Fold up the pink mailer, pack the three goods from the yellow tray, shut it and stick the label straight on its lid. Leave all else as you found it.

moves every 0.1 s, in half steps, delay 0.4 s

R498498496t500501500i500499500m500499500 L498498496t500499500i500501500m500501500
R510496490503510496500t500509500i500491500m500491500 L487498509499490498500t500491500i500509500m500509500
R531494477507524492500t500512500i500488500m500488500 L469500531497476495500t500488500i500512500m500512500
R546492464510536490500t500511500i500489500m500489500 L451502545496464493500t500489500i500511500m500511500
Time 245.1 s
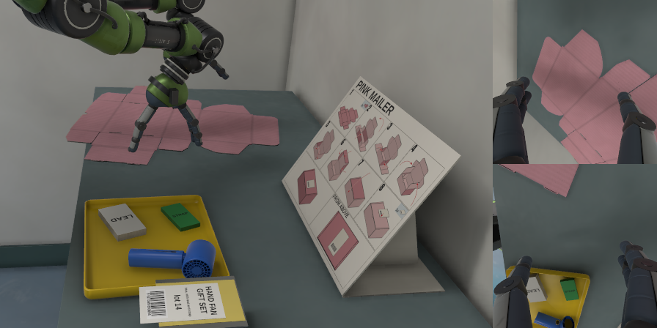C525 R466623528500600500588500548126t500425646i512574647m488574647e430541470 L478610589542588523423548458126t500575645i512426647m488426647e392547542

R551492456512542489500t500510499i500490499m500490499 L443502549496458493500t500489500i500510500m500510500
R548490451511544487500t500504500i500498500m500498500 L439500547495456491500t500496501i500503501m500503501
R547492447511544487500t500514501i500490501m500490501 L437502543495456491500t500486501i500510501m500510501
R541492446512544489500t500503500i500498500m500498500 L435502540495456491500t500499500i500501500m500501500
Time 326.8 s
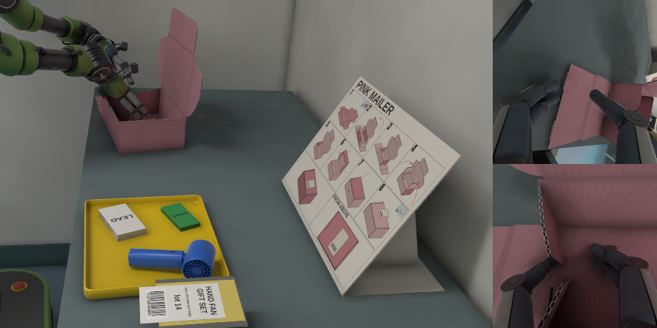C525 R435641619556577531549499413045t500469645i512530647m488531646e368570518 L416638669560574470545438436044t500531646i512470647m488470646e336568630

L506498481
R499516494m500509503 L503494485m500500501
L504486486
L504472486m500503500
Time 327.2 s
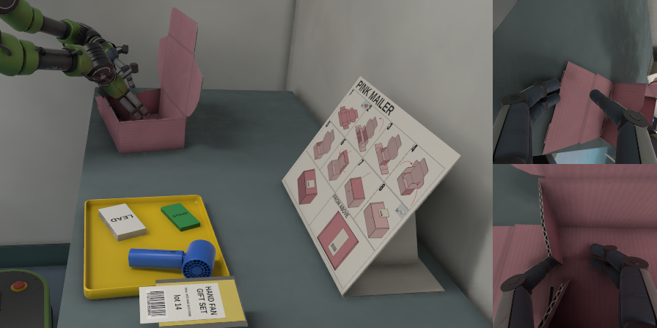C525 R435641619555577531550499413045t500469645i512530647m488531646e368570518 L417639666560574471546438436045t500531646i512470647m488469646e335569628

Rt500501501 L502458487m500506500
L504448486m500509499
L505442484496500497500m500511499
L506438478m500512498
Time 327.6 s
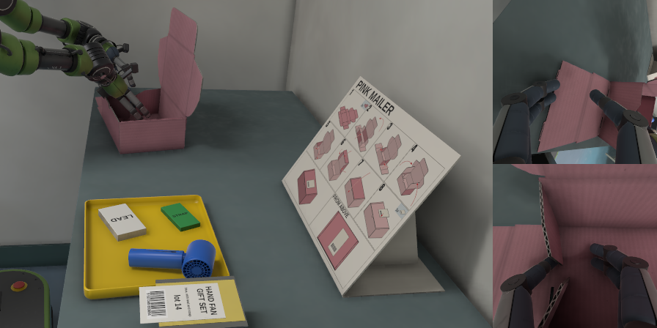C525 R435641619555577530550499413045t500469645i512530647m488531646e368570518 L418637665560575471546439436047t500531646i512470647m488463648e335569627

L508434473495502496500m500512498
Rm500508503 L511430467495502496500m500511498
Rt500500499 L515428460493502495500m500510499
L519430451493504495500m500508499
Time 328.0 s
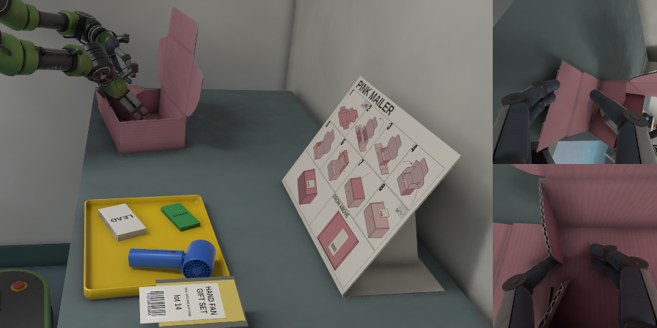C525 R435641619556577530550499413045t500469646i512530647m488531647e368570518 L418627663561574471545438436046t500531646i512470647m488465647e332570622

L522434445
L524440439495506496500
L526446436496508497500m500502500
L527452433499508498500
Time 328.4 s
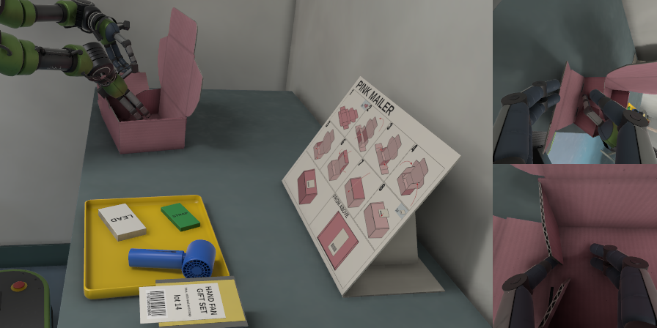C525 R435641619556577530550499413045t500469646i512530647m488531647e368570518 L420617659562572469543436437043t500531646i512470647m488472646e330571618

L527458433500508500500m500499501
L519472451m500498501
L511486474m500497501
Lm500497500
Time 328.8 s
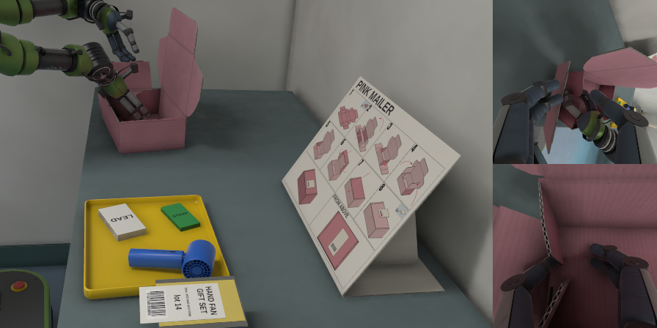C525 R435641619556577530550498413045t500468645i512530647m488530647e368570518 L425605647561571465540434436042t500531646i512470647m488475646e327572613

Lm500497500
Rm500509502 Lm500497500
R499516494502500504500i500499500m500504501 L504500495m500497500
R502516492506500511500t500506499i500495499m500496500 L511494478501502502500
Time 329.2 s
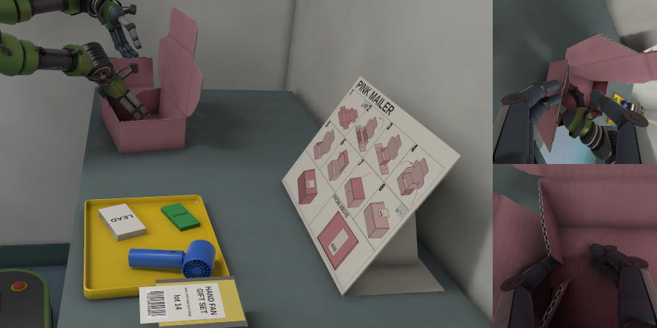C525 R435641619556577530550499413045t500468645i512530647m488530647e368570518 L427602641560571464538434435043t500531646i512470647m488473647e326572611

R505514488509498520500t500512497i500490498m500490498 L518488458m500498500
R504514486513498527500t500520494i500484496m500484497 L524486444505504504500
R505512488514498529500t500523491i500482494m500481495 L526488438507504505500
R503512489514500529500t500517493 L527494437508504507500
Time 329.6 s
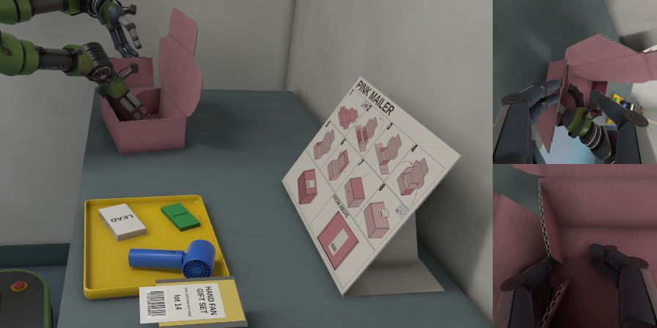C525 R435641618555578530549499413043t500469645i512529647m488530646e368570518 L428601640560571463538434435045t500531646i512470647m488469646e326572611

R503510489514500529500t500514495i500488497m500483497 L526496438509502509500m500501501
R504506491515500528500t500506500i500494500m500491500 L526502438512502509500
R506502490514502526500t500502502m500495502 L521504446512500509500m500502501
R506502490516502525500i500496500m500499502 L502506487503500501500m500502500
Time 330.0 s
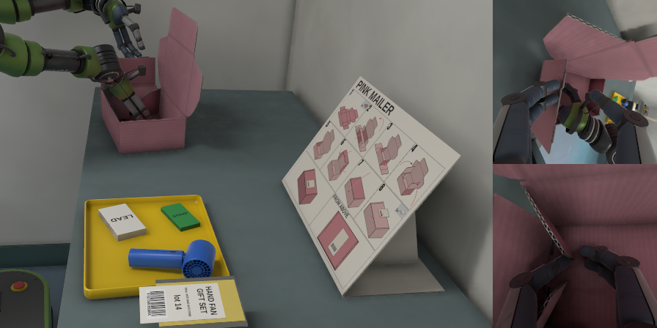C525 R437642616542583536549512414003t500492638i512511641m488513641e370570518 L432600630557574465539438432045t500531646i512470647m488468646e325572609

R508502489516502525500t500501501i500497500m500501502 L481506536492498493500m500502500
R509504491516504525500t500501501i500498501m500501502 L465506574486498487500m500502499
R509502491513504525500t500500501i500500501m500502502 L462504582486498487500
R506490490510502518500i500500499m500501500 L472504558490498490500
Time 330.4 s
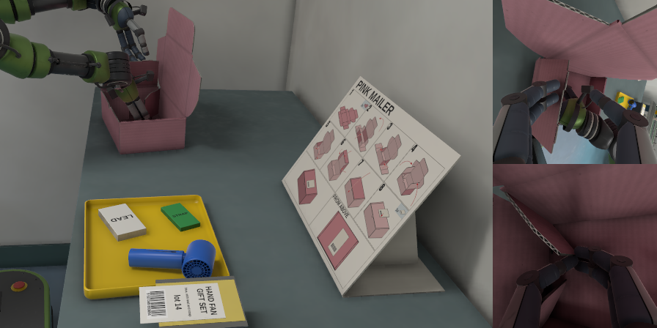C525 R437643615529586542545527415000t500495639i512507642m488505641e373570518 L435600622553579469542444428045t500531646i512470647m488469647e324572609

R504476486502498508500t500501499i500500499m500500499 L486502528
R505470477488492499500t500499499i500501499m500501499
R508472464475486495500t500498499i500502500m500502500 L497498499
R509480454466482491500t500497500m500503500
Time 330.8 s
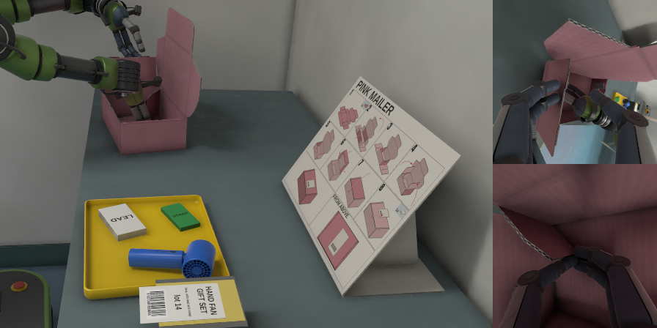C525 R438643614519585549539539417000t500495640i512507643m488505642e375569519 L431601633558573464538437433044t500531646i512470647m488470647e325572609

R509488454463482491500t500494503i500505502m500506502 L499498498
R509494454463480491500t500491504i500507503m500508503
R509496454463480491500t500491505i500507504m500508504
R510498451461480491500t500493504i500506503m500506503
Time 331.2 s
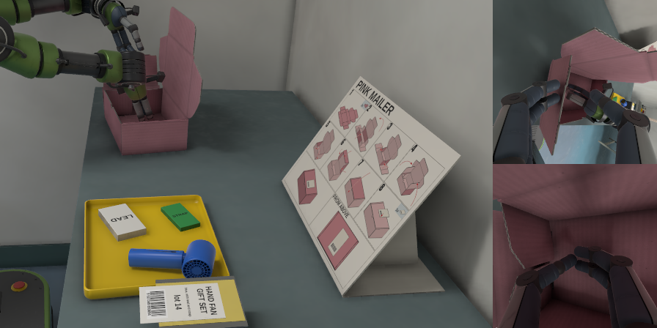C525 R440638608516590540545530416000t500493639i512509642m488507642e375569518 L430601635559572463538435434044t500531646i512470647m488470646e325572610

R510500447463482491500t500495502m500504502 Lm500500501
R517508434468484492500t500497501
R523520424474488494500
R522532436484492495500i500501500m500501500 Lm500501500
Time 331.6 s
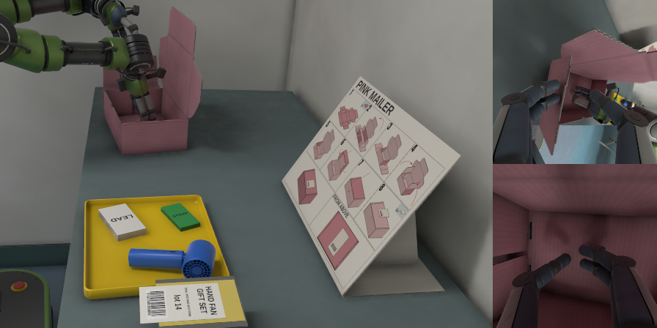C525 R442638600517596521556508418015t500484644i512516646m488516646e377569519 L430601635559572463538435434044t500531646i512470647m488470646e325572610

R514538458m500501500 Lm500501499
R506528481
hold
R501514493
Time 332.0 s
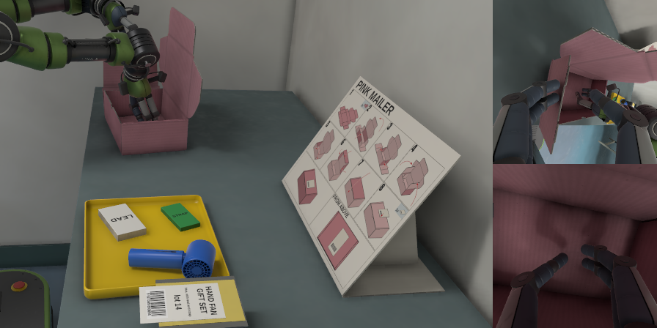C525 R445641588520598507563492423019t500481645i512518647m488517646e378569518 L430601635559572463538435434045t500531646i512470647m488469647e325572610

hold
R501514493t500500501
hold
hold
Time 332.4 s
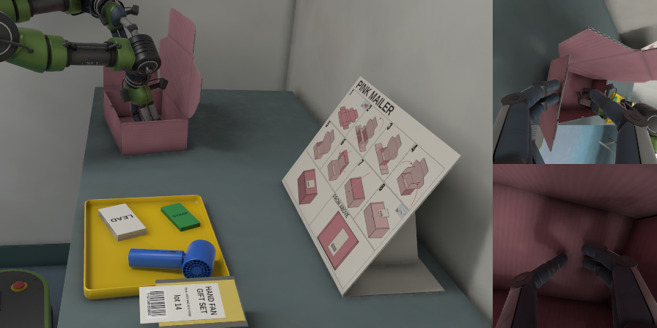C525 R446642587521598507564492423021t500480645i512518647m488518646e378568518 L429601635559572463538435434044t500531646i512470647m488469647e325572610

L500498496
L502498495
Rt500501502 L502498495
hold
Lm500501500
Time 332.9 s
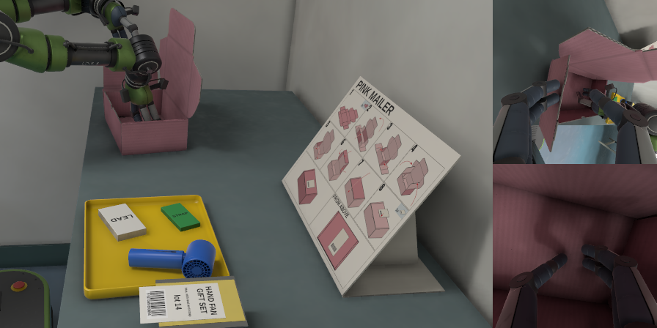C525 R446642586520598507564493423021t500480645i512518647m488518646e378568518 L429601635559572463538435434044t500531646i512470647m488469647e325572610

hold
hold
L516500471506502506500
L531500444510504510500
Rt500501500 L544498422514504513500
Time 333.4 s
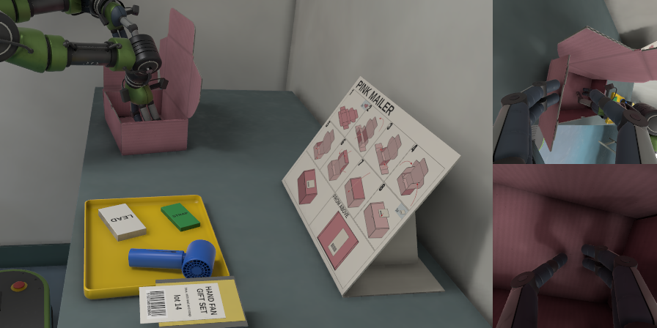C525 R446642586520598507564493423021t500480646i512518647m488518646e378568518 L430601635559572463538435434044t500531646i512470647m488469647e325572610

L546500416516504512500
L544508417516502512500
L538518420516504512500t500499500i500501500m500501500
L523526424511506508500m500502500
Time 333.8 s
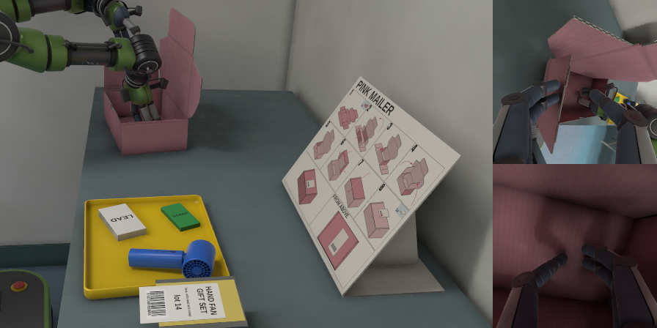C525 R446642586520598507564493423021t500480646i512518647m488518646e378569518 L434601628555576466540440430044t500531646i512470647m488469647e325572610

Rt500502501 L503532430504510503500t500496500i500504500m500501500
L473532446494516494500t500494499i500504499m500505499
L450528466487518489500t500492498i500506499m500507499
Rt500502500 L441530496491512496500t500501500i500501500m500503500
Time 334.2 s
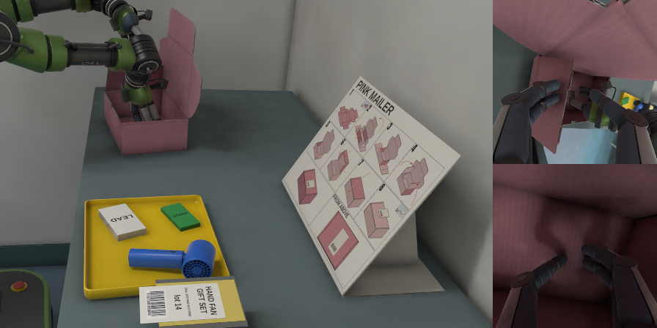C525 R446642586520598507564493423021t500480645i512518647m488518646e378569518 L440603616549582472542449425044t500531646i512470647m488468647e326572609

L445538521501502506500t500505501i500497501m500499501
L455544538514492517500
L462546548521486525500t500505500i500495500m500494501
L471538543521486525500t500504500i500496500m500492501
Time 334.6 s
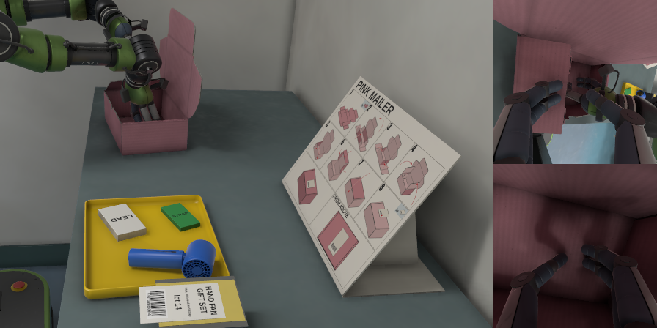C525 R446642586520598508564493423021t500480646i512518647m488518646e378569518 L433609608549580465533446423033t500525644i512475646m488474646e321572607

L479528532517488523500m500490502
L487518518514492517500t500504500i500496500m500489501
L492510511509494513500t500504500i500496500m500494500
L494506506508496511500t500507500i500494500
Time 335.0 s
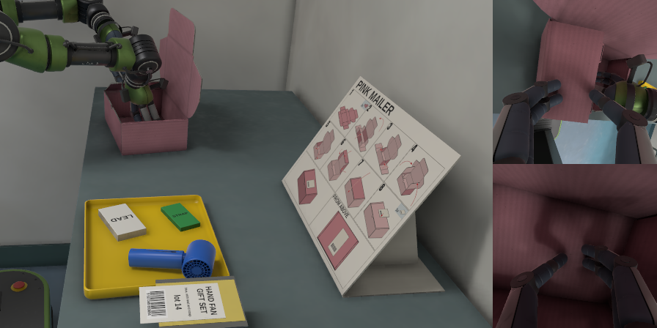C525 R446642586520598507564493423021t500480645i512518647m488518646e378568518 L426616615541588475544457421044t500532645i512470647m488472646e318572606

L496502505507498510500t500506500i500495500m500499499
Rt500503500 L496502502506498511500t500507500i500494500m500497500
L496500502505498509500t500507500i500495500m500496500
L496500500505498509500t500507500i500495500m500495500
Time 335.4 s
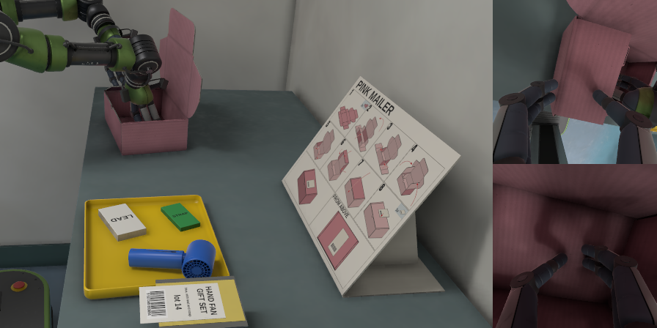C525 R446642586520598507564493423021t500480645i512518647m488518646e378569518 L424619619533593482550467420056t500538645i512466647m488463647e318572606

L496500502507498508500t500507500i500495500m500495500
L498502501505498509500t500508500i500495500m500495500
L498504501504500507500
L496510500494504497500
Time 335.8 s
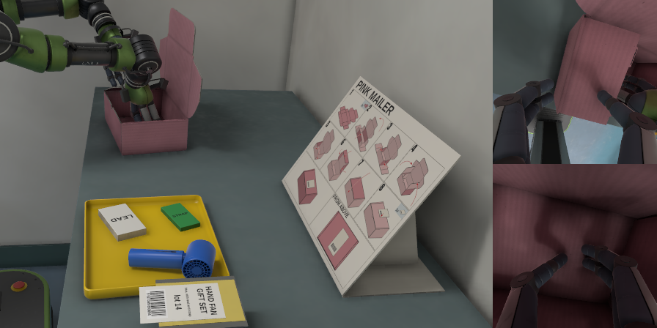C525 R446642587520598507564493423021t500480645i512518647m488518646e378569518 L423619619529595485553471420066t500544645i512460647m488460647e319572606

Rt500503501 L496518500482510484500t500498500i500501500m500501500
L496524497476514477500t500496500i500501500
L497524495477514474500t500495500i500504500m500504500
L501520493484512479500t500495500
